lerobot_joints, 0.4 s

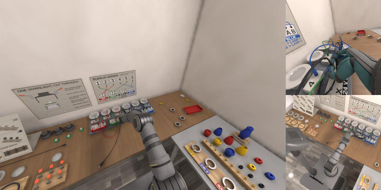R joints 5 65 16 73 73 -54 14, 697 -70 75, 82 -7 -57, -8 -100 0, 1, tips 14 29 90, 20 47 92, 5 38 52. Torso joints 567. Base. Camera 20 122 757, 75 -34 -57, -42 -91 0
{"j1.pos": 4.9, "j2.pos": 65.0, "j3.pos": 16.3, "j4.pos": 72.8, "j5.pos": 72.8, "j6.pos": -53.7, "j7.pos": 14.4, "grip.pos": 1, "thumb_x.pos": 14.1, "thumb_y.pos": 29.1, "thumb_z.pos": 90.5, "index_x.pos": 20.1, "index_y.pos": 46.6, "index_z.pos": 92.5, "middle_x.pos": 5.3, "middle_y.pos": 37.8, "middle_z.pos": 52.4, "t1.pos": 566.8, "forward.pos": 0.0, "left.pos": 0.0, "turn_left.pos": 0.0}

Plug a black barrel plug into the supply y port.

{"j1.pos": 7.4, "j2.pos": 63.9, "j3.pos": 18.4, "j4.pos": 74.2, "j5.pos": 74.4, "j6.pos": -49.8, "j7.pos": 16.2, "grip.pos": 0, "thumb_x.pos": 16.2, "thumb_y.pos": 37.7, "thumb_z.pos": 86.1, "index_x.pos": 17.6, "index_y.pos": 37.7, "index_z.pos": 87.2, "middle_x.pos": 5.4, "middle_y.pos": 37.9, "middle_z.pos": 52.4, "t1.pos": 566.8, "forward.pos": 0.0, "left.pos": 0.0, "turn_left.pos": 0.0}
